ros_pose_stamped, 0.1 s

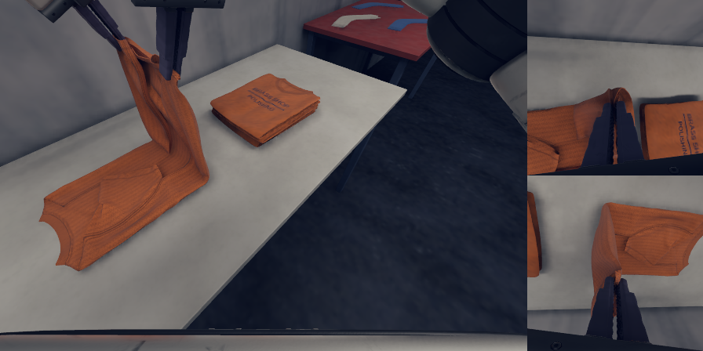R 525 168 314, 17 42 -89, -72 67 18, 6. L 661 321 313, 54 7 -84, 68 -62 39, 5. Base. Head 0 52. Camera 146 0 488, 62 0 -78, 0 -100 0
right_pose: {position: {x: 0.5253, y: 0.1676, z: 0.3136}, orientation: {x: -0.372, y: 0.899, z: 0.167, w: 0.161}}
right_gripper: {position: 0.0055}
left_pose: {position: {x: 0.6606, y: 0.3213, z: 0.3131}, orientation: {x: 0.859, y: 0.423, z: 0.271, w: 0.093}}
left_gripper: {position: 0.0055}
base: {forward: 0.0000, left: 0.0000, turn_left: 0.000}
head: {pan: 0.002, tilt: 0.902}

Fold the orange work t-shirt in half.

right_pose: {position: {x: 0.5075, y: 0.1865, z: 0.3028}, orientation: {x: -0.371, y: 0.900, z: 0.180, w: 0.142}}
right_gripper: {position: 0.0070}
left_pose: {position: {x: 0.6417, y: 0.3418, z: 0.3021}, orientation: {x: 0.864, y: 0.422, z: 0.259, w: 0.091}}
left_gripper: {position: 0.0070}
base: {forward: -0.0001, left: 0.0000, turn_left: 0.000}
head: {pan: 0.000, tilt: 0.902}
